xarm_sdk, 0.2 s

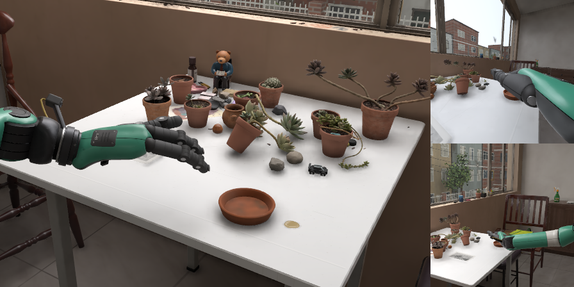R 682 -156 48, 64 -25 -73, 18 -87 46, 5, tips 89 108 107, 40 130 150, 8 138 158. Camera 53 -624 471, 78 45 -43, 51 -86 2
arm.set_servo_cartesian([681.6, -156.0, 48.3, 147.8, -30.4, 29.6])
arm.set_gripper_position(37)
arm.move_thumb(88.5, 108.3, 107.0)
arm.move_index(40.2, 129.9, 149.6)
arm.move_middle(7.9, 137.7, 158.1)

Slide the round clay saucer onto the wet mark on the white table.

arm.set_servo_cartesian([684.4, -179.8, 44.0, 147.6, -30.6, 28.9])
arm.set_gripper_position(38)
arm.move_thumb(88.4, 108.4, 106.7)
arm.move_index(40.3, 130.1, 149.6)
arm.move_middle(7.9, 138.0, 158.1)
